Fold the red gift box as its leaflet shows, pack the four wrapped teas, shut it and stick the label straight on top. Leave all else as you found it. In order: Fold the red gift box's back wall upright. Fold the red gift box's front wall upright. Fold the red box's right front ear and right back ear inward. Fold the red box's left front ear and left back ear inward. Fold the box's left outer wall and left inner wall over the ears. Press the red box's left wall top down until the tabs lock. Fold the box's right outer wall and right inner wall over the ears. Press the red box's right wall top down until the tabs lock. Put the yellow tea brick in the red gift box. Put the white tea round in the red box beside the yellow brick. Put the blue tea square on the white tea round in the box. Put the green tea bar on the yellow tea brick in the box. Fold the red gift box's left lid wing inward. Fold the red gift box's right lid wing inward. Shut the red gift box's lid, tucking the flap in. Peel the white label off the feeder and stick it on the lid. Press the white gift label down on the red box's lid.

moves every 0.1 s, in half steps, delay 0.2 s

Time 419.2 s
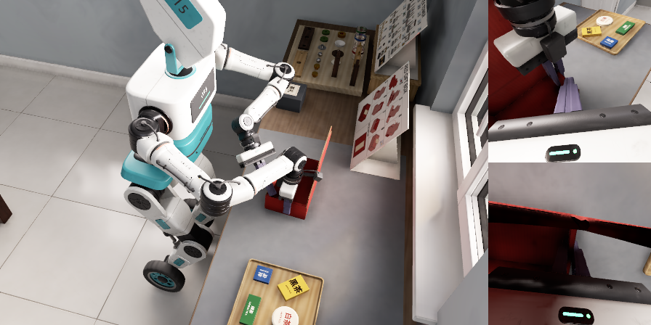C547 R544820482500600500466500406015e486744436 L531804487541564435415500447000e542758595

hold
R504488497
R504464497
R505436496
R508414493
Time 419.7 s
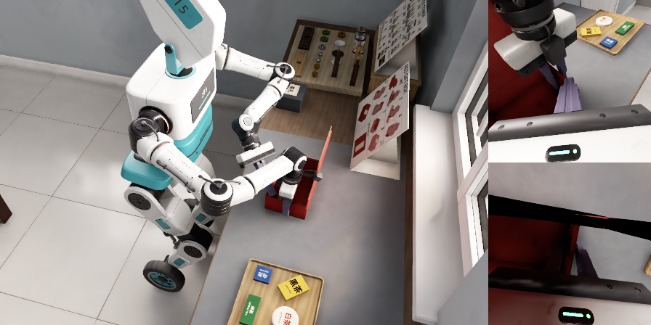C547 R544820482500600499467499406026e486744436 L531804486541563434415499447000e542758595

R506424488
R498464479
R496504478
R499526488
R502536496
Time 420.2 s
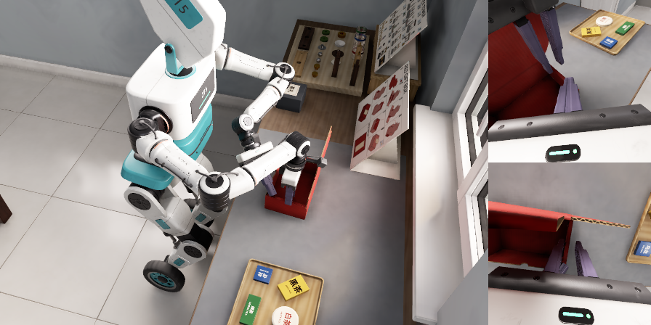C547 R544803479500600499467499406026e484736434 L531804486541563434415499447000e542758595

R501536498
R502534496
R502542496
R500544496
R501546494
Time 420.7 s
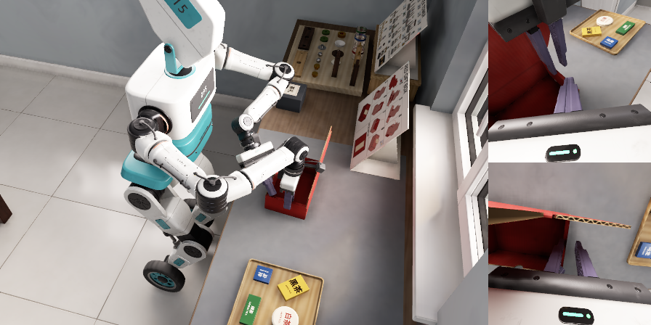C547 R544806479501600500467501406025e484738433 L531804487541563435415500447000e542758595

hold
hold
L501530507
R501538494 L501508507
R501508494 L500482504e508468493
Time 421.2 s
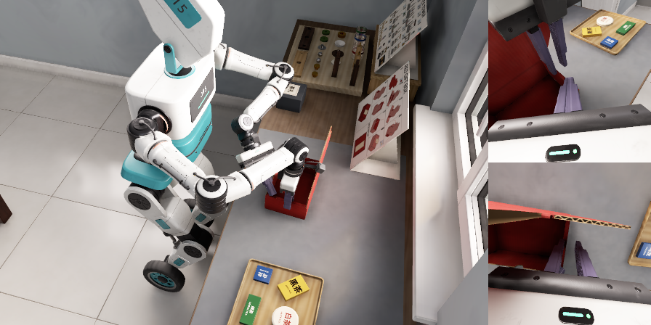C547 R544806479501600501467501406025e484738433 L531804487542563435416500446000e542758595

R497474487496502500540 L501458503e508460493
R476454459491510491540 L504448502e508458497
R453454426490520481540 L503454508502504501500e507466513
R443482405490524477540 L520474544500524500500e506474589
R446502400490526477540 L537492585500544500500e498470665
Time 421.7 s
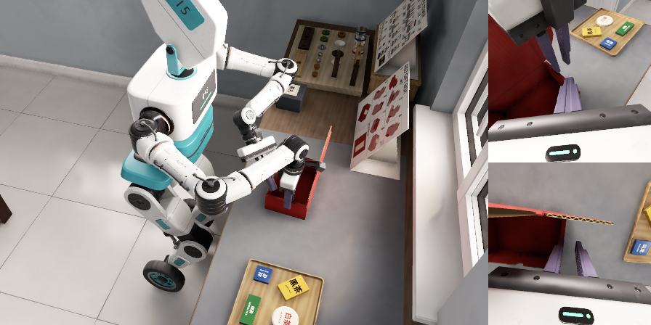C547 R542801474503600498464499407026e480735430 L531797488539568438416500446000e543750594

R472512407491528486540 L538498596500548500500e482464671
R501518415496526495537 L531498584498542499500e470454637
R517524419499526502500 L531500575499538502540e465448610
R522524419499526502500 L537498577502534501540
R525522416500528500500 L542496580507532499540
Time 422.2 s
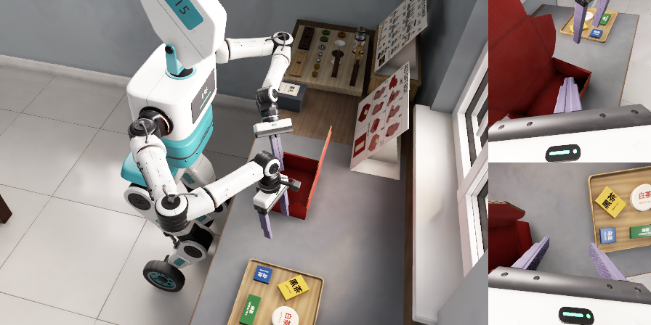C547 R533800449517598488442500419103e458735416 L539792507517568428403500477000e540741629

R526524414498528499500 L543496583513530497540
R530528403498532499500 L548496595520530497539e475508539
R535530388498538499500 L558496611530530495500
R532528395498534499500 L564494621534530495500
R527524417498526499500 L566490622536530496500
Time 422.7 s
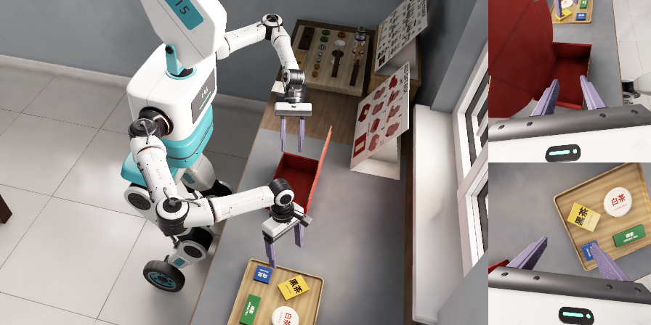C547 R540807425512598484422500438103e459738417 L550791530497573432400502507059e531735647

R517512450498516499500 L557492608531526496500
R507504481 L545496586526520498500
L526498554517512498500
L510500521510506498500
hold
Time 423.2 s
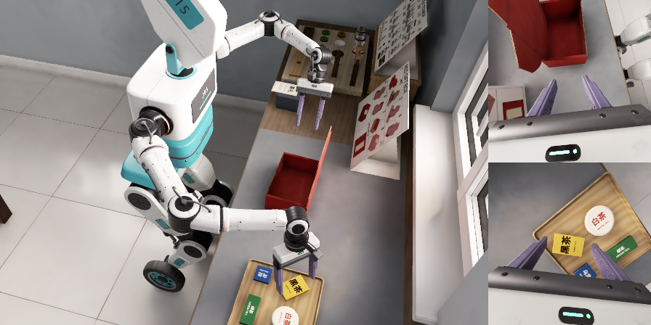C547 R545812406508598481411499455103e465740420 L567788560486589457405500532060e530732648

hold
hold
hold
hold
L497502501
hold
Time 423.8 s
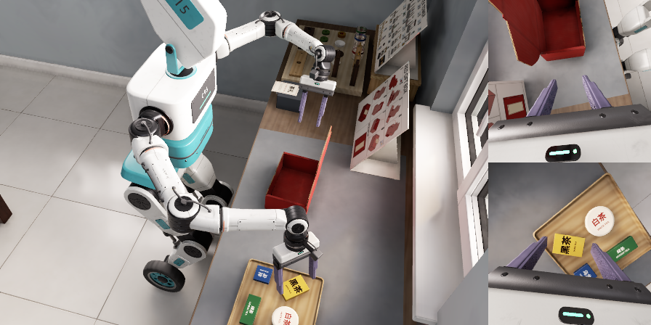C547 R545812406509598481411499455103e465740420 L567788562485591460406500534060e531732647

hold
R498520499500504500504
R495540497
R496550498500502500500
R498546499
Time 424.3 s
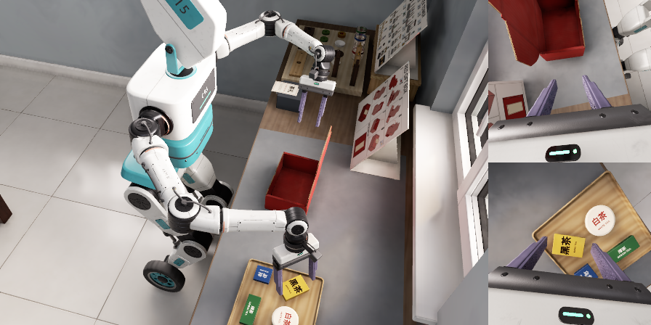C547 R545815406508598481410499457103e465741420 L567788562485591460406500534060e531732648

R500532500
R500514500500500500469
R500504500
hold
hold
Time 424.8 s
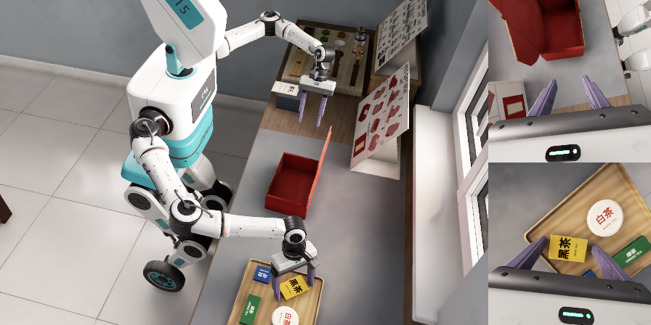C547 R545823406508598481410499457107e465744420 L567788562485591460406500534060e531732648

hold
hold
R500494500
R500464500
R499432506500498500490
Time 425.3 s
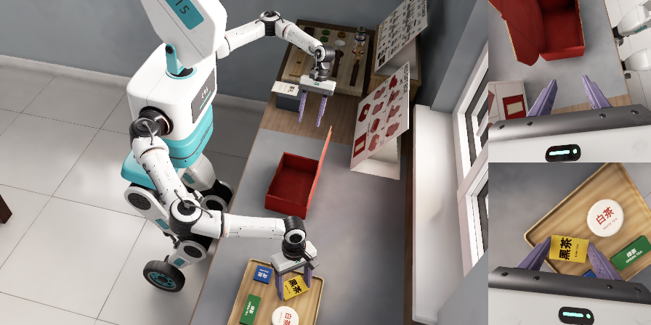C547 R545823406508598481410499457084e465745420 L567788562485591460406500534060e531732648

R491424536500488500500
R482432570500476500500
R473450596500466500500e472474485
R468468614501458503500e480482492
R466478622501456503500e487488495
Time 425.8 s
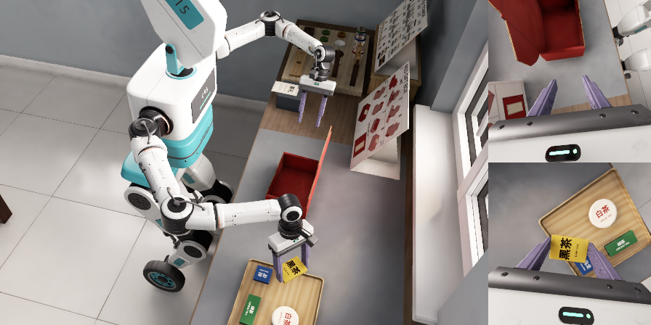C547 R541805419513598482418500443084e459737417 L567788562485591460406499534060e531732648

R466480622502456501500
R468480623504456502500
R476480625503458504500
R512488621501468503500
R548496612502480501500
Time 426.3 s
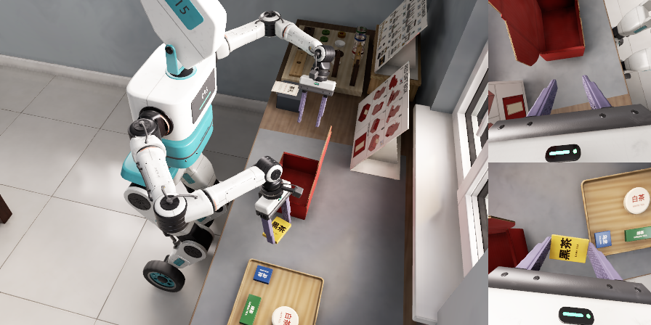C547 R533800449518598488445500417084e457735416 L567788562485591460406500534060e531732648

R568500607502486501500
R574500606500488500500e593490568
R574500606501488498500e587490576
R569506601501488498500e578500581
R556536579501490498500e556522565
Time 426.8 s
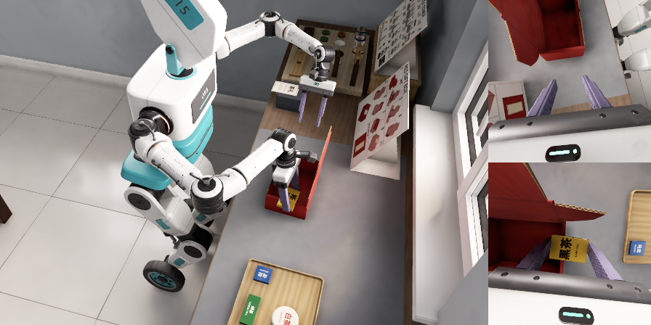C547 R548799480518598491460499408084e480733430 L567788562485591460406500534060e531732648

R540572554e536538548
R520598526502496496500
R507602508
R501576498
R499544497
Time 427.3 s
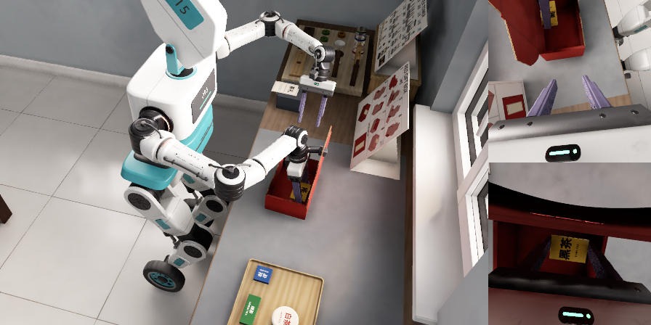C547 R559818495519598493466499406084e494743447 L567788562485591460406500534060e531732648

R498518499
hold
R500500500
hold
R501500498500500500510
hold
R500500500
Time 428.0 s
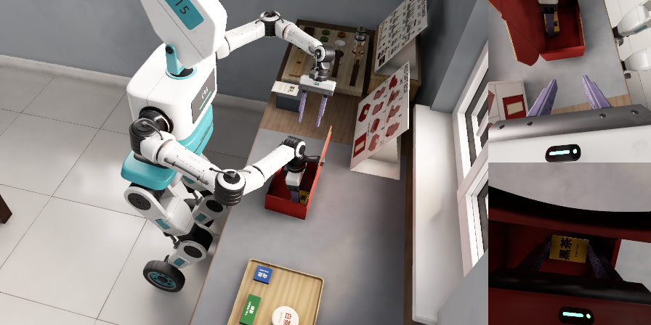C547 R558824495520598493466500406084e494746447 L567788562485591460406500534060e531732648

hold
R500494500
R500464500
R500428500
R498398499
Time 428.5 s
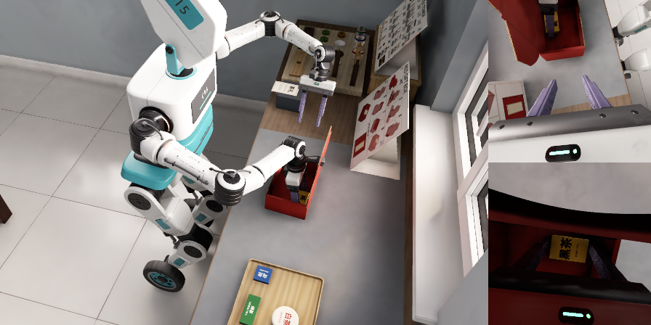C547 R559823495520598493466500406094e494745447 L567788562485591460406500534060e531732648

R492388489499502502500
R468422454501506503500
R441466418502508505508
R428492395502510505500
R424502393502510505500
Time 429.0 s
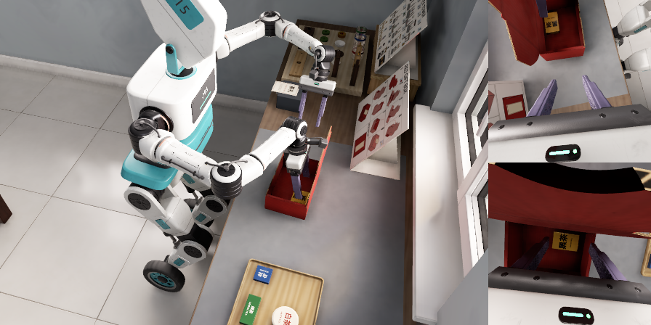C547 R555800491519598493465500406094e491734441 L567788562485591460406500534060e531732648

R423504393503510508500
R427506393503510508500
R446510387502514505500
R470516379500516504500
R493522375498518504500
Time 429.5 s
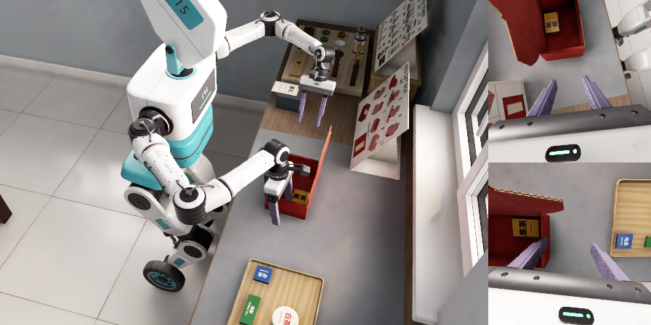C547 R536799462514599494456500410102e467734421 L567788562485591460406500534060e531732648

R504524374499520502500
R510522372500520500500
R511522373498520499500e488500494
R511522373498520499500
R511522373498520499500
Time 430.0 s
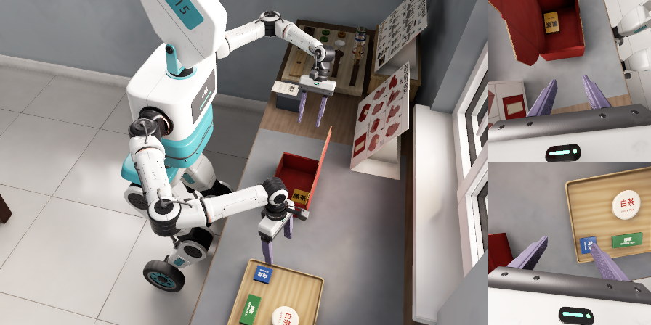C547 R533804428511599492441500419102e453737415 L567788562485591460406500534060e531732648

R511524373498520499500
R511522378498518499500
R510518397498516499500
R507514425496512500500
R505508460496506500500
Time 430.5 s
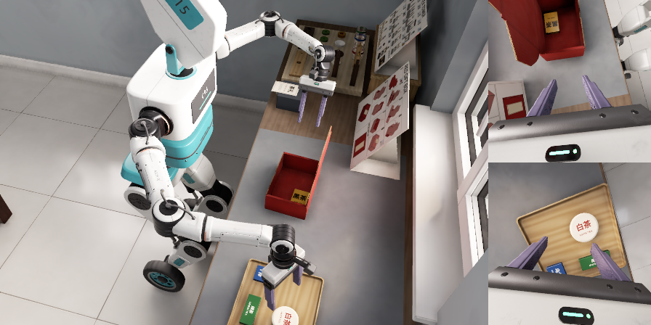C547 R536810393509599491427500431102e457739416 L567788562485591460406500534060e531732648

hold
hold
hold
hold
hold
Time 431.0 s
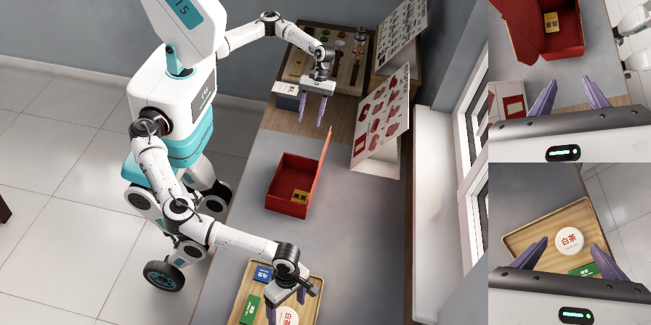C547 R537812383508599489424499435102e462740418 L567788562485591460406500534060e531732648

R500518500
R498538499
R498548499
R498548499
R498532499
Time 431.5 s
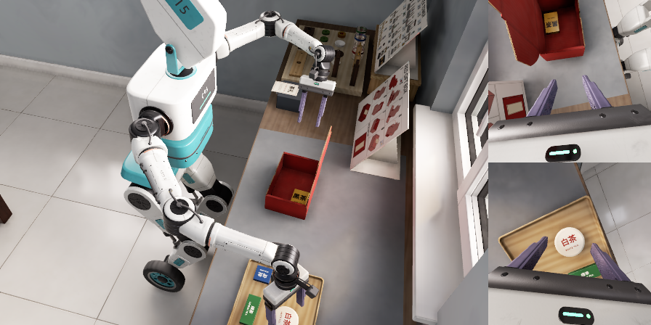C547 R537816383508599489424499435102e462742418 L567788562485591460406500534060e531732648

R498514499500500500469
hold
hold
hold
hold
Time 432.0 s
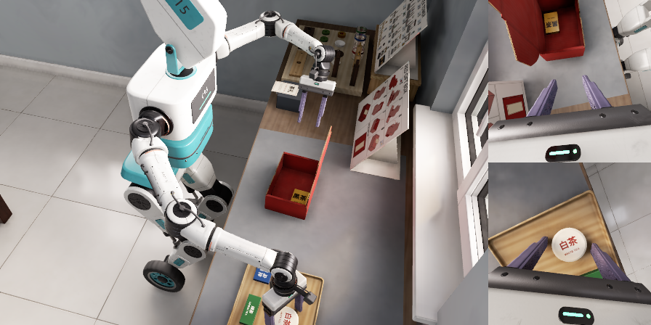C547 R536823382508599489424499435102e462745419 L567788562485591460406500534060e531732648

hold
R500494500
R500466500
R500434504
R498424535500494500490
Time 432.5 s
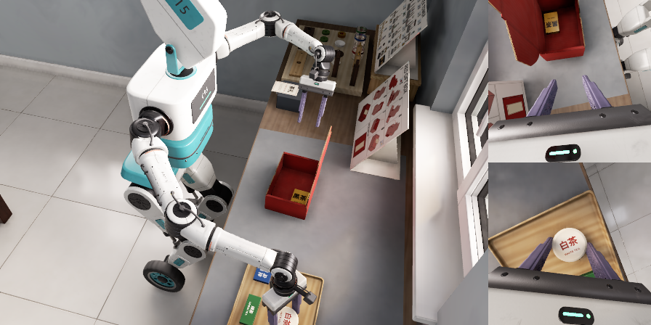C547 R536823382508599489424499435079e462745419 L567788562485591460406500534060e531732648

R495434571500488500500
R493456600500484500500
R491476617502480501500
R491484626504480502500
R490486628504480502500e493488496
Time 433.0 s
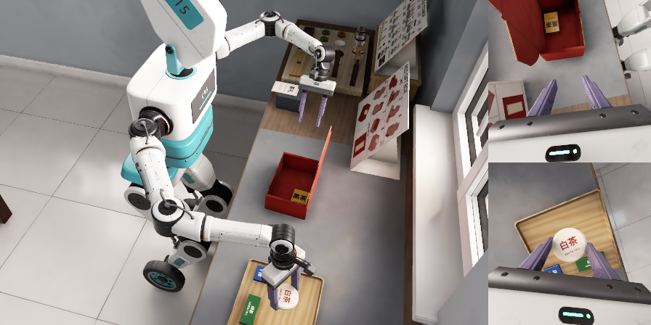C547 R535807396510599489429499430078e454738415 L567788562485591460406500534060e531732648

R490486628502480501500
R490484628502480501500
R490486628504478502500
R493486627504478502500
R497486627502482501500
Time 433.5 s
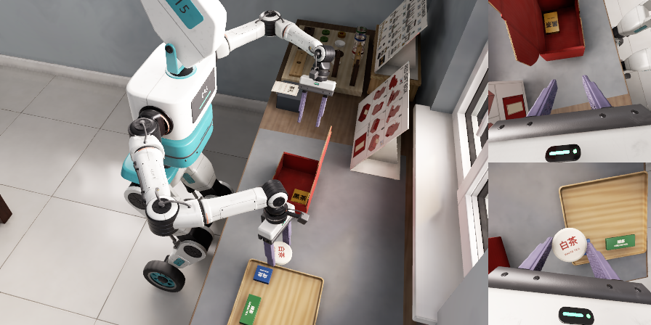C547 R533802430512599491443499418078e453736415 L567788562485591460406499534060e531732648

R505488626502484501500e560490527
R520494623502488501500e576486539
R532500620502492501500 Le500498500
R537500620500494500500
R538500619501494498500
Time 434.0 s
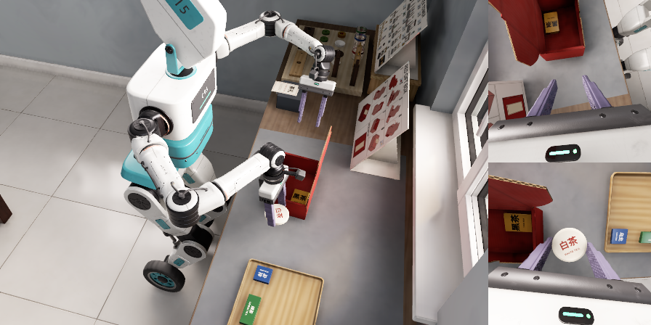C547 R533799465512599493458499409078e467734421 L567788562485591460406500534060e531732648

R538502619501494498500
R538500619503494499500
R537498620501494498500
R535504615501494498500
R528536589
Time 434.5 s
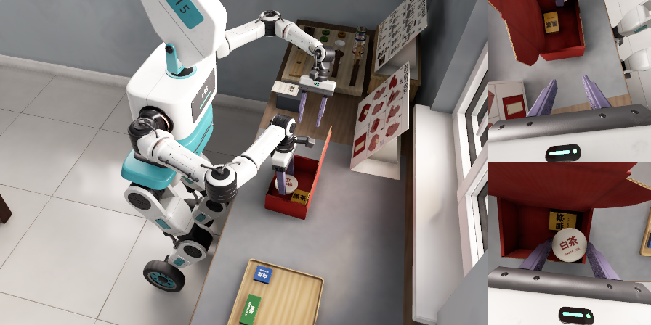C547 R544799498512599494463499407078e491732442 L567788562485591460406500534060e531731648

R520574558501496498500
R510598528
R503600508 L500500500
R499576497
R500542496
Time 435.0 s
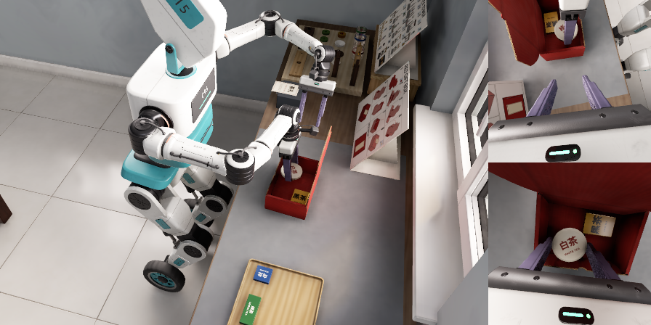C547 R550813519512599494466499406078e501739460 L567788562485591460406500534060e531731648

R501518498
hold
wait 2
R498500499500500500510
hold
hold
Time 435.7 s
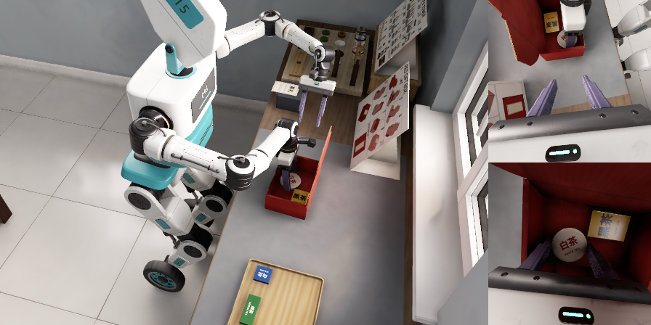C547 R550824519513599495466499406078e501745460 L567788562485591460406500534060e531731648

hold
R500480500
R500444500
R501408498
R498382495
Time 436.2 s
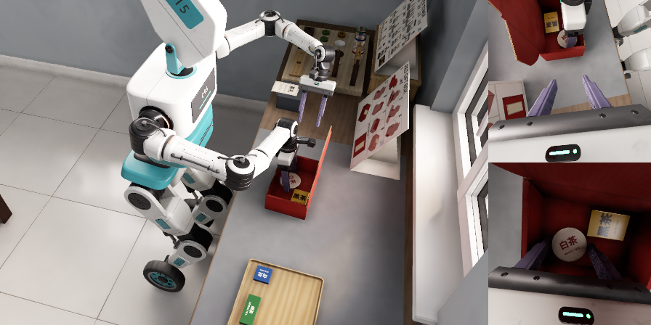C547 R550822519513599495466499406088e501744460 L567788562485591460406500534060e531731648

R488400462501506503483
R473448412501516503500
R463486380503524504500
R460500369502524505500
R460504369502524505500
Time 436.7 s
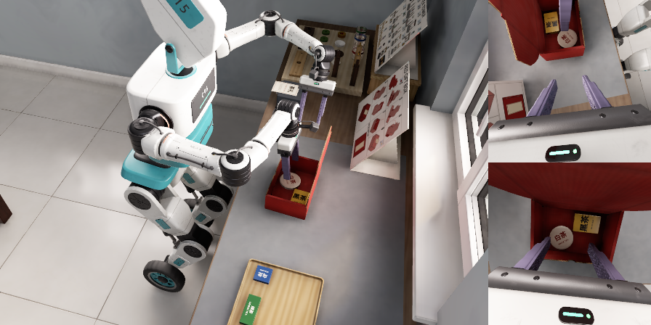C547 R546799506512599495459500409073e493732445 L567788562485591460406500534060e531731648

R459504371502524505500
R459502371502524505500
R459502371502524505500
R461508374502534505500
R467518381501554503500
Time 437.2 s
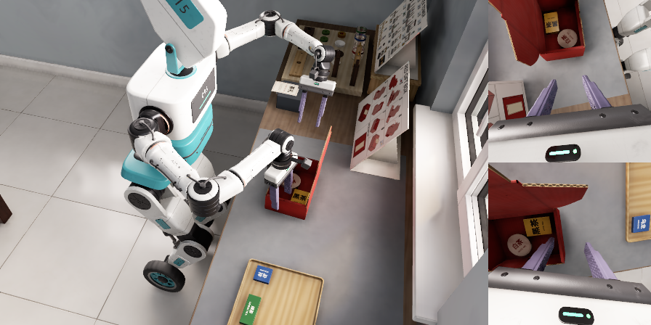C547 R536799473508600495441501419071e475734426 L567788562485591460406500534060e531731648

R469528390499574502500
R471534395499586502500
R475536397499592502500
R475536397497594501500
R477534409498584499500
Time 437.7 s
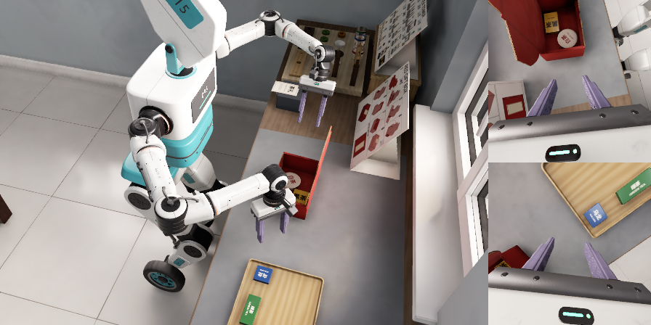C547 R526805438501600494404500473071e454738415 L567788562485591460406500534060e531731648

R480526429498566499500
R487516455498542499500
R496506482500518500500
hold
R500500500
